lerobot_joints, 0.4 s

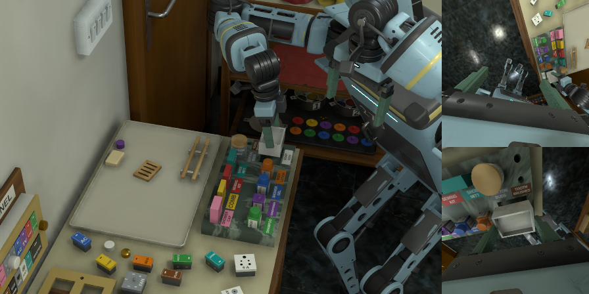R joints 124 52 -84 133 -74 88 -54, 348 -167 109, -14 14 -98, -69 -72 0, 76. L joints 169 32 -88 89 133 -115 80, 399 159 434, 0 -1 -100, 21 -98 1, 110. Torso joints 340. Base. Camera 1214 968 1255, -40 -65 -64, -86 51 3
{"right_j1.pos": 124.3, "right_j2.pos": 51.8, "right_j3.pos": -84.4, "right_j4.pos": 133.2, "right_j5.pos": -74.1, "right_j6.pos": 87.6, "right_j7.pos": -54.3, "right_grip.pos": 69, "left_j1.pos": 169.2, "left_j2.pos": 31.7, "left_j3.pos": -88.0, "left_j4.pos": 88.8, "left_j5.pos": 133.1, "left_j6.pos": -114.8, "left_j7.pos": 80.2, "left_grip.pos": 100, "t1.pos": 340.1, "forward.pos": 0.0, "left.pos": 0.0, "turn_left.pos": 0.0}

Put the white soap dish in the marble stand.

{"right_j1.pos": 122.8, "right_j2.pos": 51.8, "right_j3.pos": -85.1, "right_j4.pos": 133.6, "right_j5.pos": -76.1, "right_j6.pos": 86.9, "right_j7.pos": -54.7, "right_grip.pos": 63, "left_j1.pos": 169.3, "left_j2.pos": 31.8, "left_j3.pos": -88.0, "left_j4.pos": 88.8, "left_j5.pos": 133.1, "left_j6.pos": -114.8, "left_j7.pos": 80.2, "left_grip.pos": 100, "t1.pos": 339.9, "forward.pos": 0.0, "left.pos": 0.0, "turn_left.pos": 0.0}
